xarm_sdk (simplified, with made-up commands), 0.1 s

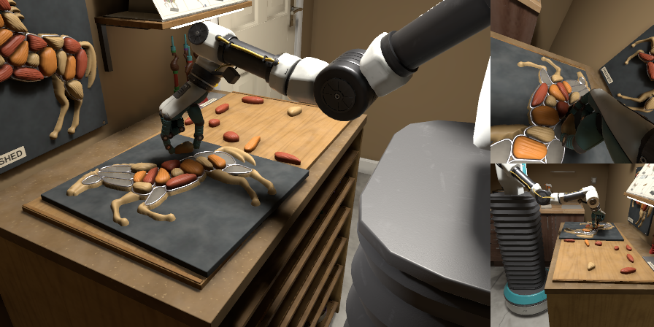R 606 -233 78, 0 1 -100, 59 81 0, 27, tips 15 16 124, 15 72 125, 7 45 63, -10 43 56, -22 42 50. Base. Camera 87 412 471, 43 -77 -47, -88 -48 -1
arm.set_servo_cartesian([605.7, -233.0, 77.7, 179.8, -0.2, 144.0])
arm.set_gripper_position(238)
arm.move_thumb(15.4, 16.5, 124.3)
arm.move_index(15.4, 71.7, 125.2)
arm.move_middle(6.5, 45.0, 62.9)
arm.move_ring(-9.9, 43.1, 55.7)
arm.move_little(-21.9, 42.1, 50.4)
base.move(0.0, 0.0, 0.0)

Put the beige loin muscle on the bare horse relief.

arm.set_servo_cartesian([606.7, -233.5, 76.6, 179.7, -0.2, 143.9])
arm.set_gripper_position(100)
arm.move_thumb(15.8, 25.8, 123.0)
arm.move_index(16.4, 62.3, 123.3)
arm.move_ring(-10.0, 43.3, 55.6)
arm.move_little(-21.3, 41.6, 50.8)
base.move(0.0, -0.1, 0.0)
